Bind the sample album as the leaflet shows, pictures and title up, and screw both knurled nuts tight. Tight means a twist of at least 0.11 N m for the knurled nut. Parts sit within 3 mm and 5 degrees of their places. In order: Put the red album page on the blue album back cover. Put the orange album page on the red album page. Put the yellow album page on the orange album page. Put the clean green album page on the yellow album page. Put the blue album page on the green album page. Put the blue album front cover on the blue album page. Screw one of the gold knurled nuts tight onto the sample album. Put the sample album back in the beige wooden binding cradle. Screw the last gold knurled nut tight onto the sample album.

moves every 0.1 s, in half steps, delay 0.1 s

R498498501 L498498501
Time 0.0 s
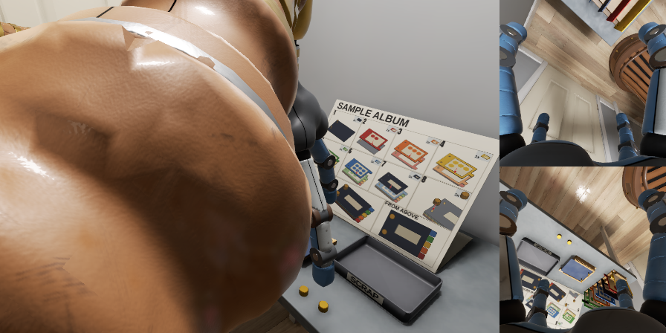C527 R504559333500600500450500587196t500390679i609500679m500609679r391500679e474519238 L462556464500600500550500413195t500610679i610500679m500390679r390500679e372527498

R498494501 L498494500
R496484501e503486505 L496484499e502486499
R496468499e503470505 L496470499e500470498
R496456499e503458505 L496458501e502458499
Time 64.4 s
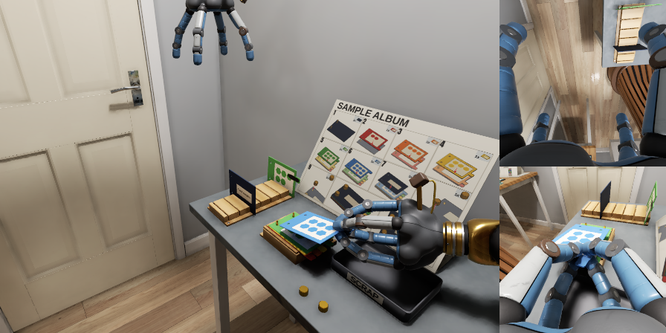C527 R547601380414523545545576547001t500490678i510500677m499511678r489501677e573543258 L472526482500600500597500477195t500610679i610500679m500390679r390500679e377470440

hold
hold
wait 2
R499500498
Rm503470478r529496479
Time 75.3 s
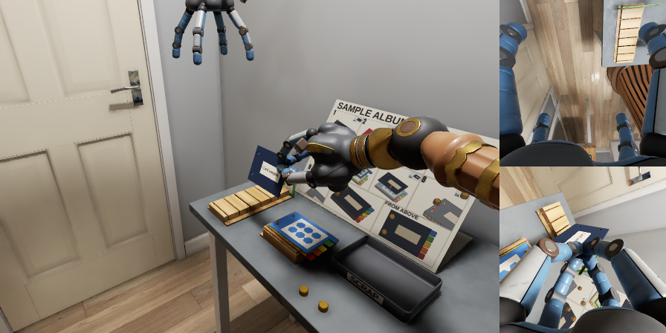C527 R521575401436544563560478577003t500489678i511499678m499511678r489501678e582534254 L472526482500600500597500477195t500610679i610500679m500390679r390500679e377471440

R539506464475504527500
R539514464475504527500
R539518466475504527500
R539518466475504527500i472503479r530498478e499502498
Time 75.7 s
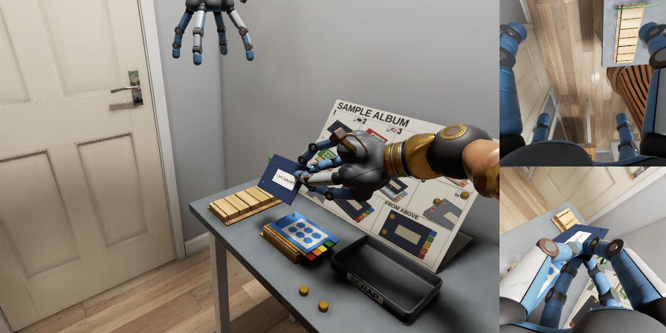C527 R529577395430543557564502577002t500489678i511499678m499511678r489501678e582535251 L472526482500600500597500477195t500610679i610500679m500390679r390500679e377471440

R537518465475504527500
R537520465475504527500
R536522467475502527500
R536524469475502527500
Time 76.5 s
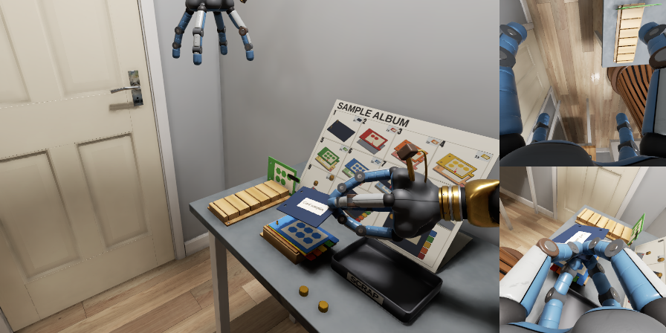C527 R544590382417530547555558560002t500489678i511499677m499511678r489501678e579538251 L472526482500600500597500477195t500610679i610500679m500390679r390500679e377471440

R514558491474504525500
R510558494476504523500
R505534497487502513500
hold
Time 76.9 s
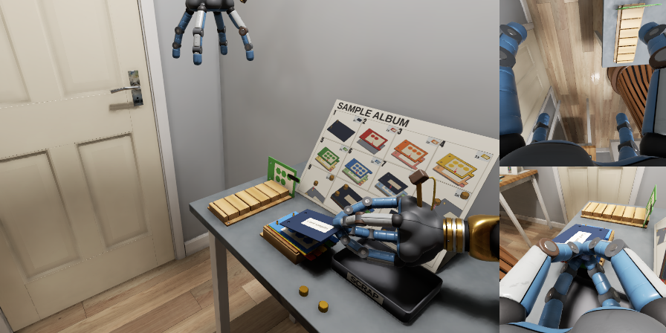C527 R547601381414523545545576547002t500489678i511499677m499511678r489501678e575541259 L472526482500600500597500477195t500610679i610500679m500390679r390500679e377471440

R499498496500500500500
hold
hold
R491500510499500498500
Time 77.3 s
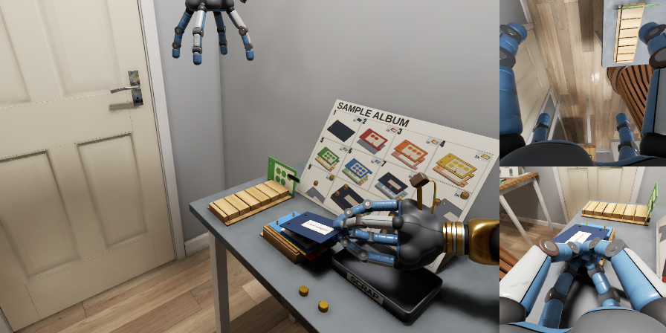C527 R547601380414523545545576547002t500489678i511499677m499511678r489501678e575541259 L472526482500600500597500477195t500610679i610500679m500390679r390500679e377471440

R482502523
R480502526498500500500t499520487i473505480r530496478
R482502523498502500500e497494530
R486502515t499520487m502470477e498494524
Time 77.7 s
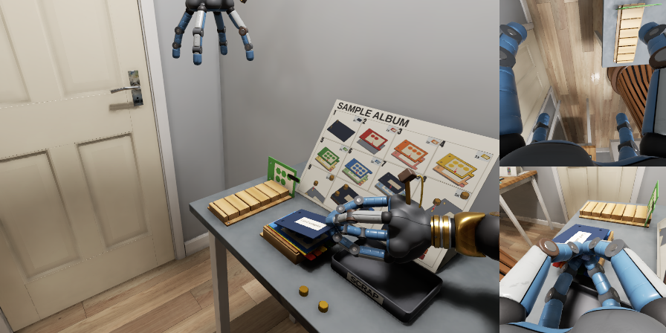C527 R543602386414525545546576546002t500489678i511499677m499511678r489501678e574540264 L472526482500600500597500477195t500610679i610500679m500390679r390500679e377470440

R491500510499500498500t499520487e498498518
R493500504t499520487e496500516
R496500501t499520487i473506480e497500514
R498502500t499520487e495500511
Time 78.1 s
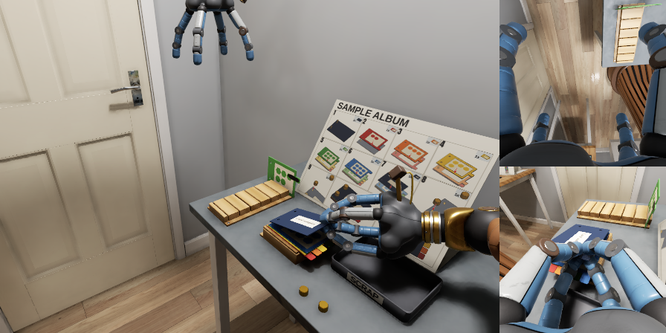C527 R542602388414526544546576545002t500489678i511499677m499511678r489501678e574540266 L472526482500600500597500477195t500610679i610500679m500390679r390500679e377470440

R500504498t499520487e495502511
R499502496t499520487e496500509
R499502496t498520487e498500508
R501502496t498520487e498500510
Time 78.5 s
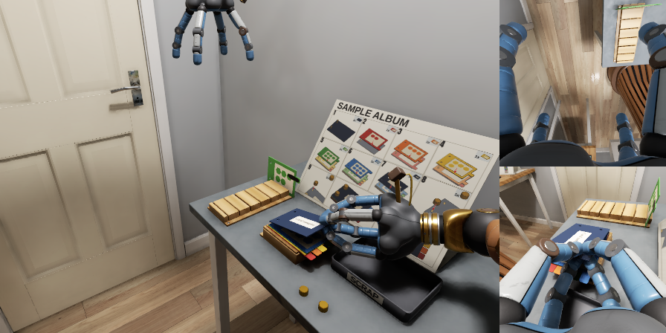C527 R542603388414526545546576545002t500489678i511499677m499511678r489501678e573540266 L472526482500600500597500477195t500610679i610500679m500390679r390500679e377470440

Rt498520487e499498512
Rt498520487
R499500498498500500500t498520487r530495477
R498498500497500497500t498520487
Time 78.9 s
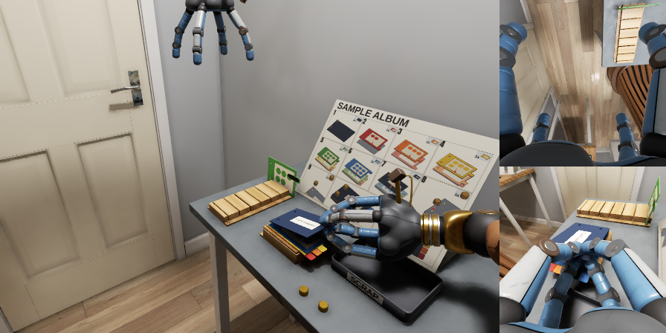C527 R542604388414526544546576545002t500489678i511499677m499511678r489501678e574540267 L472526482500600500597500477195t500610679i610500679m500390679r390500679e377470440

R498498500497500497500t498520487
R499498498t498519487i473507480
Rt498519487
Rt498519487
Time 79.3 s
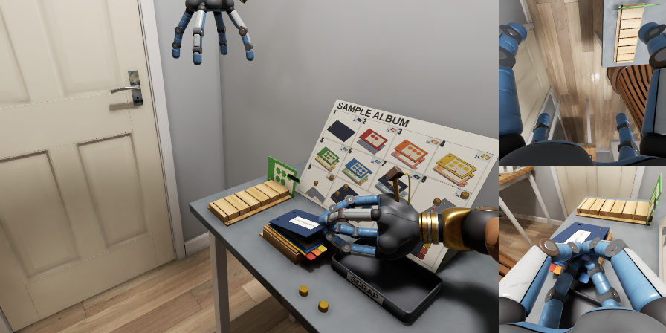C527 R541604388414527544547577544002t500489677i511499677m499511678r489501677e574540267 L472526482500600500597500477195t500610679i610500679m500390679r390500679e377470440

Rt498519487
Rt499515491i479504486m502476484r524496484
Rt500505497i493502496m501491495r508498495
Rt500499500i501500500m500501500r499500500
Rt500499500i501500500r499500500
Rt500499499i501501499m500501499r499500499
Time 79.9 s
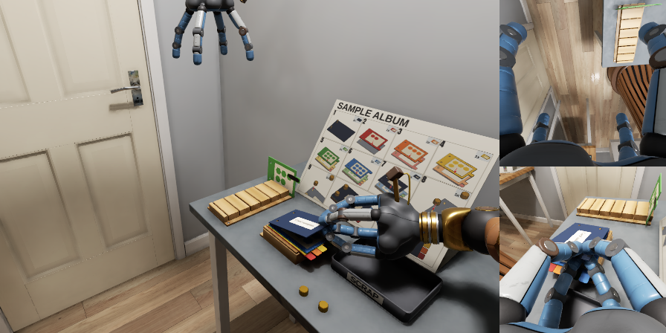C527 R541604388415528544547577544005t500488678i512499678m498512678r487501678e574540267 L472526482500600500597500477195t500610679i610500679m500390679r390500679e377470440

Rt500498499i502501499m500501499r499499499
Rt500494500i506501500m501506500r495499500
Rt500489500i511501500m501509500r490499500
Rt500492501i510501501r490499501
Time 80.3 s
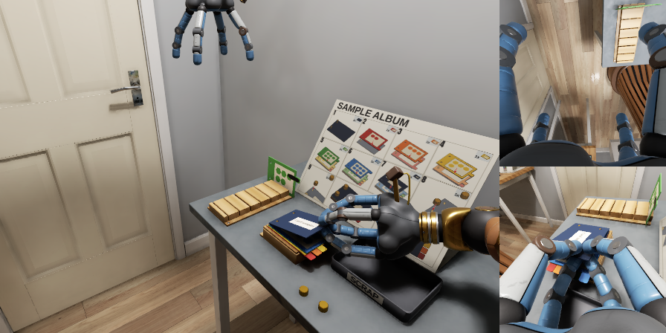C527 R541604388415528544547577544014t500482678i516499677m499516678r483501678e574540267 L472526482500600500597500477195t500610679i610500679m500390679r390500679e377470440

Ri506500501m501506501r494499501
hold
R504496491493500494500
R508496485484500488500r501500500
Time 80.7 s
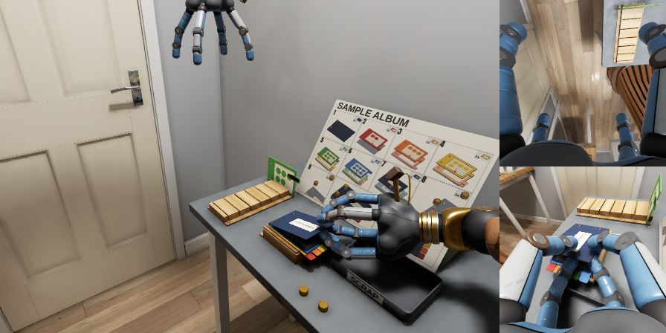C527 R542604388415528544547577544028t500476679i524500678m500523679r476500679e574540267 L472526482500600500597500477195t500610679i610500679m500390679r390500679e377470440

R513496478481500485500
R514496475479500485500
R519494472481500485500
R519494472486500489500t500497500i503500500m500503500r496500500e528462492
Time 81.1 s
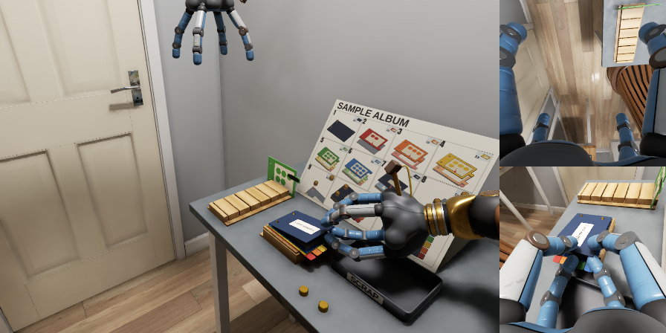C527 R545604384419544539556576532028t500476679i524500678m500524679r476500679e582531261 L472526482500600500597500477195t500610679i610500679m500390679r390500679e377470440

R510492482497496487500e521470497
R502486492506492485500m500503500
R495482497511488480500
R495478495514484476500
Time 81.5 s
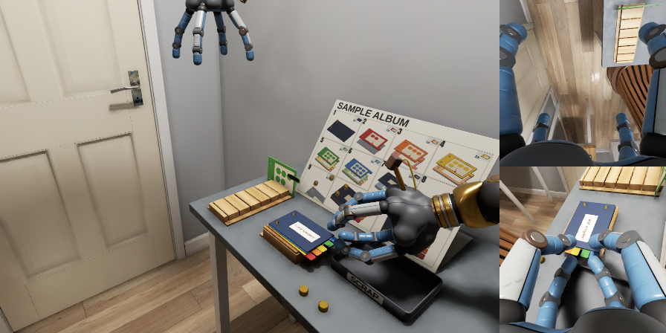C527 R547602381423553535563570533034t500473679i527500678m500527679r473500679e587525259 L472526482500600500597500477195t500610679i610500679m500390679r390500679e377471440

R495476495516482475500
R497476495516482475500
R495478495514482475500e519464508
R493478494514480476500e518462510
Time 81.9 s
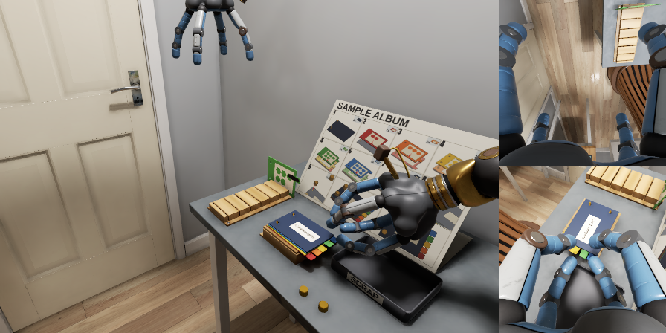C527 R546598380430563532570552549035t500473679i527500678m500527679r473500679e591518258 L472526482500600500597500477195t500610679i610500679m500390679r390500679e377470440

R491478494514480476500e516464510
R490480489512478476500
R488484489512478476500
R485490486511478478500
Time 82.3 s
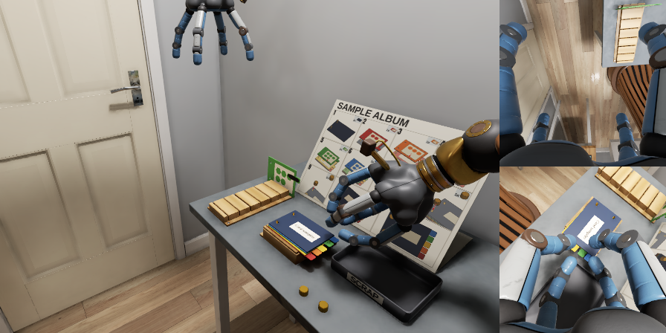C527 R545595379436572529569536563035t500473679i527500678m500527679r472500679e594512259 L472526482500600500597500477195t500610679i610500679m500390679r390500679e377470440

R481494485509478478500
R483496486509478478500
R483498486509476478500e508470520
R483502486509476478500e507468522
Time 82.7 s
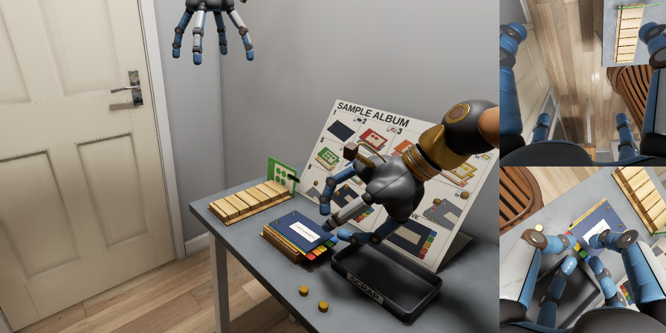C527 R542594376445580525562518577035t500473679i527500678m500527679r472500679e597505260 L472526482500600500597500477195t500610679i610500679m500390679r390500679e377470440

R483504486507476479500
R483504486507474479500
R483504486507474479500
R485504486505474479500
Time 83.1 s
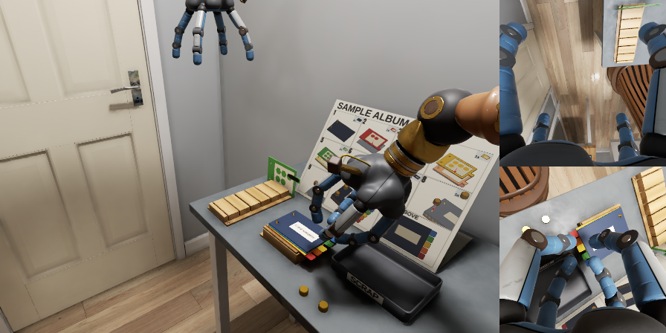C527 R538595374455587521547504588035t500473679i527500678m500527679r472500679e598499264 L472526482500600500597500477195t500610679i610500679m500390679r390500679e377470440

R485506486503474478500
R482506488505472481500e497472538
R482506488503472480500
R485508486503472480500
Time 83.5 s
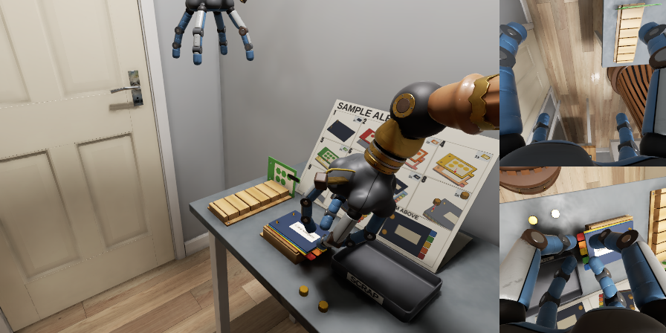C527 R535597371465592516528494596035t500473679i527500678m500527679r472500679e598493271 L472526482500600500597500477195t500610679i610500679m500390679r390500679e377470440

R485508486502472482500
R485508486500472482500
R485508486498472481500
R484508488498472481500e484480550
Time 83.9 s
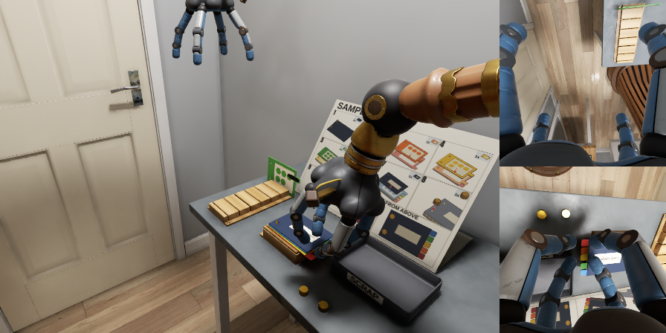C527 R532599368478597510502490599035t500473679i527500678m500527679r472500679e596487280 L472526482500600500597500477195t500610679i610500679m500390679r390500679e377470440

R484510488498472481500e485478548
R484510488498472483500e483480547
R486512489495470485500
R488510489495470485500
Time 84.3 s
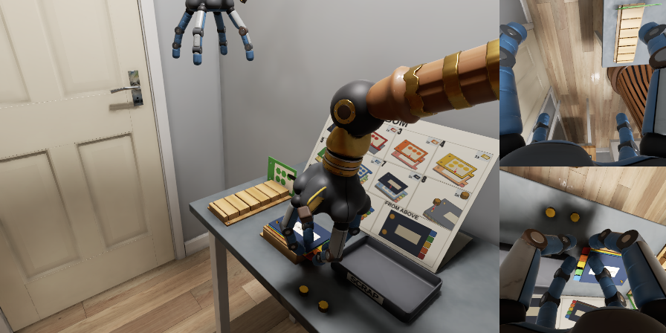C527 R529602366489599505479493597035t500473679i527500678m500527679r472500679e592483290 L472526482500600500597500477195t500610679i610500679m500390679r390500679e377470440

R488510491495472485500
R490506491495474485500
R493502494496482489500
hold
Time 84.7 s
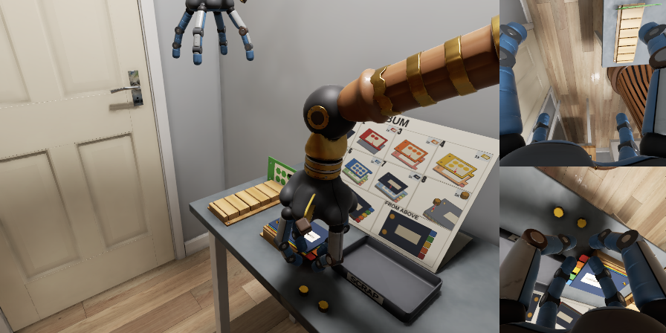C527 R527604365499600501460499592035t500473679i527500678m500527679r472500679e589481297 L472526482500600500597500477195t500610679i610500679m500390679r390500679e377470440

hold
hold
R495516485500516502500e498514500
R490534473500530502500
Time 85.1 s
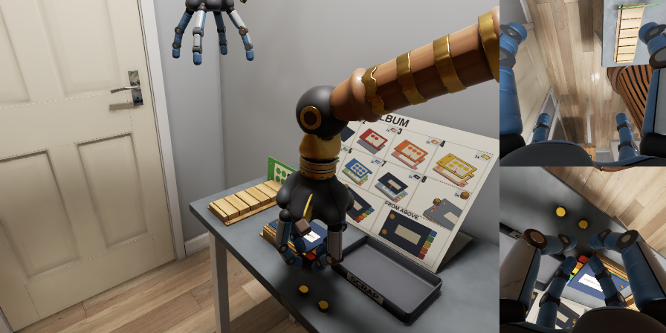C527 R527605364501600500459500591035t500473679i527500678m500527679r472500679e588481298 L472526482500600500597500477195t500610679i610500679m500390679r390500679e377470440

R490542471502532500500
R492542473502526500500
R494540482500516500500
R496536491
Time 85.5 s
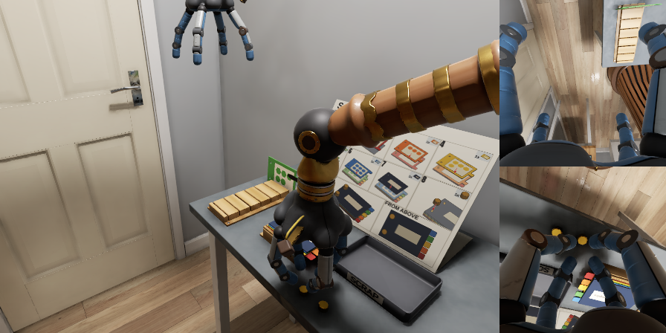C527 R525614359500600500480500598035t500473679i527500678m500527679r472500679e588490295 L472526482500600500597500477195t500610679i610500679m500390679r390500679e377470440

R499528498500502500500e492516506
R500518498
R499508498
hold
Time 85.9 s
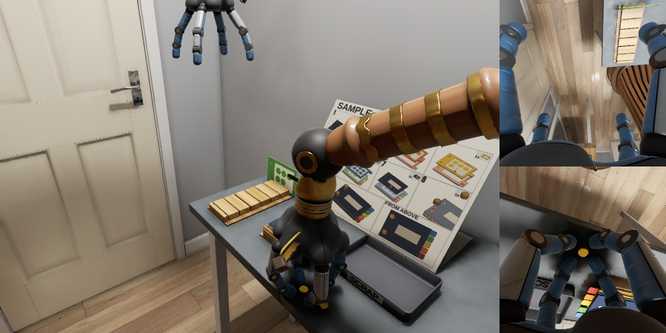C527 R525619358500600500481500598034t500473679i527500678m500527679r473500679e587493296 L472526482500600500597500477195t500610679i610500679m500390679r390500679e377470440

Rt500504500i496500500m500496500r504500500
hold
Rt500504500i496500500m500496500r504500500
Rt500504500i496500500m500496500r504500500
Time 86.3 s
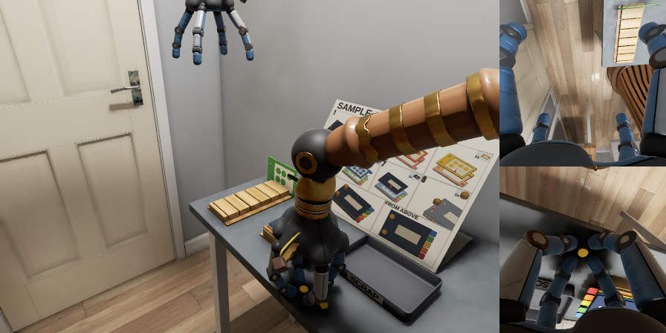C527 R525619358500600500481500598027t500477678i524500678m500524678r476500678e587493296 L472526482500600500597500477195t500610679i610500679m500390679r390500679e377471440

Rt500504500i496500500m500496500r504500500
Rt500504500i496500500m500496500r504500500
Rt500504500i496500500m500496500r504500500
Rt500504501i496500501m500496501r504500501
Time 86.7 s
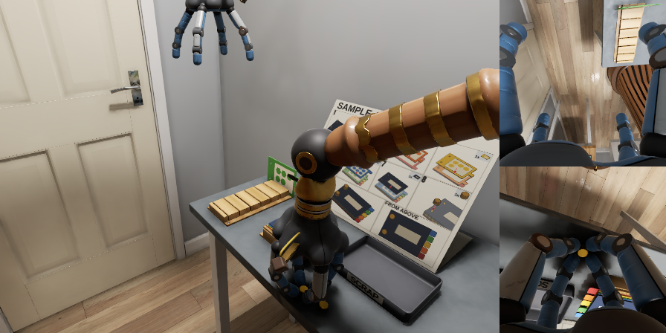C527 R525619358500600500481500598018t500482678i519500678m500519678r480500678e587493296 L472526482500600500597500477195t500610679i610500679m500390679r390500679e377471440

Rt500504501i496500501m500496501r504500501
R500500498500494500500t500500499i499500500m500499500r501500500
R500492498500486500500t500508494i488500492m500488492r512500492
R498478500500478500500t500516489i476500484m500476484r524500484
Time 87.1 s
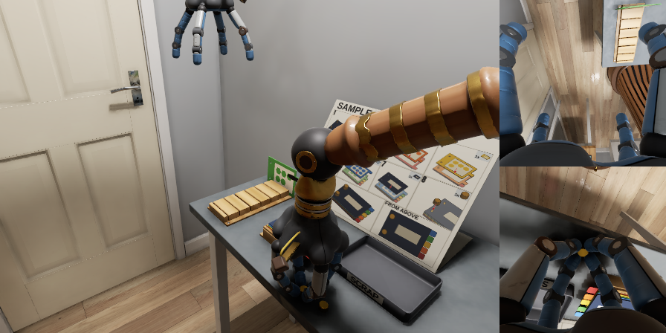C527 R525619358500600500480500598014t500483680i517500680m500517680r482500680e587492296 L472526482500600500597500477195t500610679i610500679m500390679r390500679e377471440

R498462501502470500500t500522486i469500478m500469478r531500478
R498456500500466500500e504454511
R498456500500466500500e501452515
R497458503500466500500t500519488i471501480r529502480
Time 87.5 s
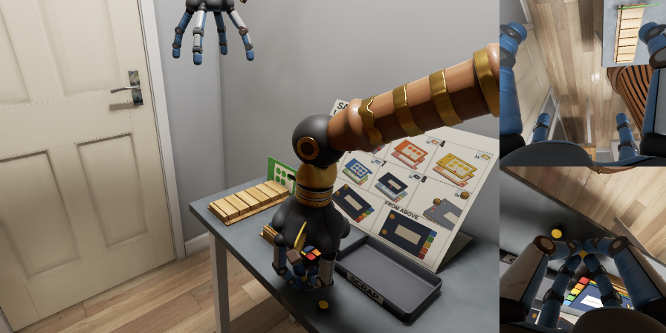C527 R525611359500600500456500590011t500486677i515499677m500516678r484499677e588483298 L472526482500600500597500477195t500610679i610500679m500390679r390500679e377470440

R499458506500466500500
R498460510500466500500
R494464515500466500500
R493468523500466500500
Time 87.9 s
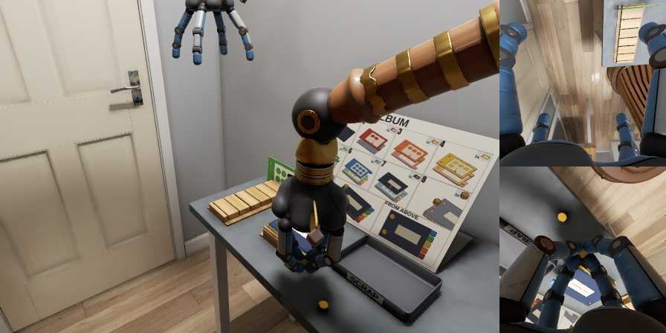C527 R524602361500600501434499575011t500486677i515499678m500516678r484499678e588475300 L472526482500600500597500477195t500610679i610500679m500390679r390500679e377470440

R489476528498466500500e483480529
R490482535500466500500e478486534
R488490536500466500500e478492532
R489494537500466500500i471502480m501469478e476496533
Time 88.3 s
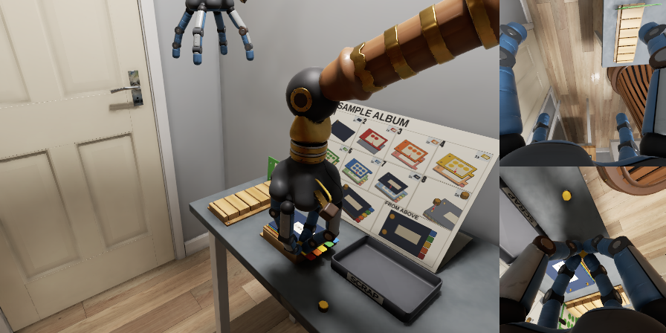C527 R522598368500600500418500558011t500486677i515499678m500516678r484499678e585472305 L472526482500600500597500477195t500610679i610500679m500390679r390500679e377470440

R488496536500466500500
R488496536502466500500
R489496537502466500500
R489496539502466500500
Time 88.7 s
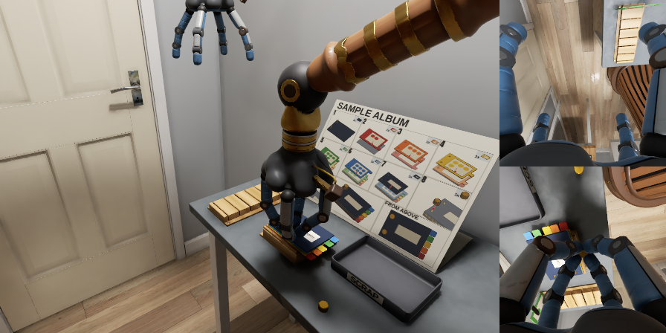C527 R519597377500600500405500531011t500486677i515499678m500516678r484499677e579471313 L472526482500600500597500477195t500610679i610500679m500390679r390500679e377470440

R488496536500466500500e475504529
R488496536500466498500e472500531 Le507494504
R487496538502466499500e473506529
R487498538502466500500e473512527
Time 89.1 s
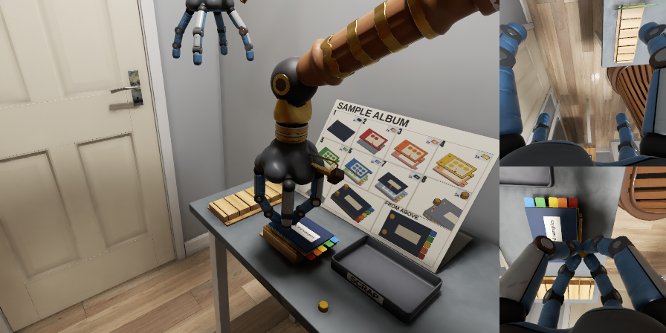C527 R517597387500600500400500504011t500486677i515499678m500516678r484499677e574472319 L472526482499600500597500477195t500610679i610500679m500390679r390500679e377469440

R488500534502466500500i471503480r529502480e476514523
R488502534502466500500e474516525
R489504537502466500500e471518526
R490506533502466499500
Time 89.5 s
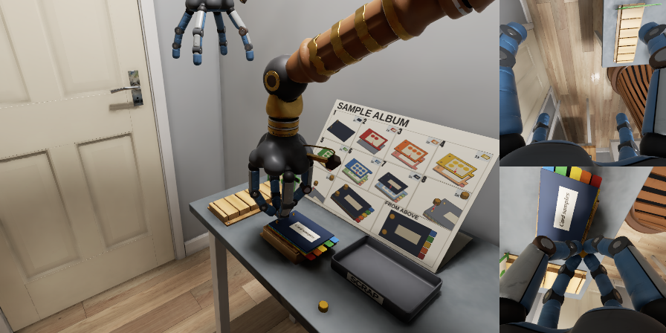C527 R514597395499600500403499478011t500486677i515499678m500516678r484499677e568474324 L472526482500600500597500477195t500610679i610500679m500390679r390500679e377469440

R492506525502466499500
R492504515502474500500
R497502503
hold
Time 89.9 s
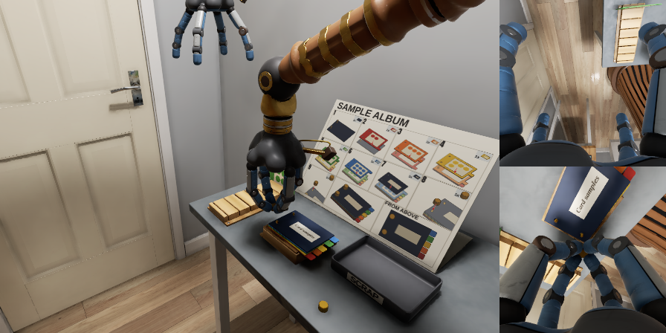C527 R512599400499600500410500457011t500486677i515499678m500516678r484499677e566477326 L472526482500600500597500477195t500610679i610500679m500390679r390500679e377469440

hold
hold
R505512495m501468477r529503479
R510526494499500498500
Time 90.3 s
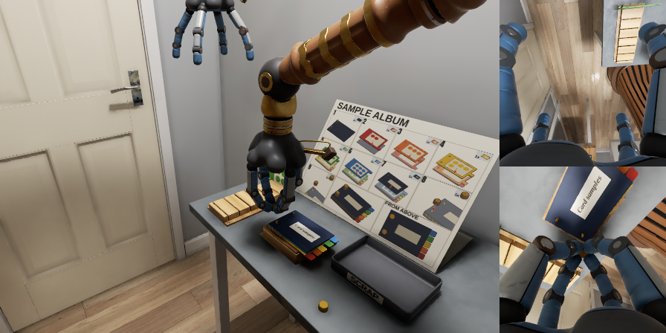C527 R513599401500600501410500457011t500486677i515499678m500516678r484499677e566477325 L472526482500600500597500477195t500610679i610500679m500390679r390500679e377469440

R510528494e488518507
R505520495
R501514496
R499510496
